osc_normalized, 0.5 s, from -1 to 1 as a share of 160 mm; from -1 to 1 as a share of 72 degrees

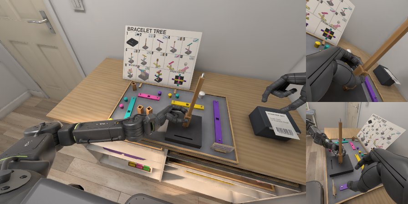R 431 -241 242, -38 32 -87, 65 76 0, 20, tips 13 17 104, 13 62 105, 5 37 62, -8 34 56, -18 32 50. L 434 -31 101, 5 -99 -16, -100 -4 -2, 17, tips 13 -25 104, 19 -54 105, 5 -54 105, -9 -35 47, -18 -35 43. Base. Camera 130 19 495, 65 17 -74, 26 -97 0

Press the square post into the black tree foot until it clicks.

[0.000, 0.000, 0.000, 0.000, 0.000, 0.000, 0.50, 0.000, 0.000, 0.000, 0.000, 0.000, 0.000, 0.000, 0.000, 0.000, 0.000, 0.000, 0.000, 0.000, 0.000, 0.000, -0.002, 0.000, -0.008, 0.001, 0.001, 0.011, 0.97, 0.011, -0.057, -0.035, -0.004, 0.033, -0.015, 0.002, 0.032, -0.019, 0.000, 0.000, 0.000, 0.000, 0.000, 0.000, 0.000, 0.000, 0.000]
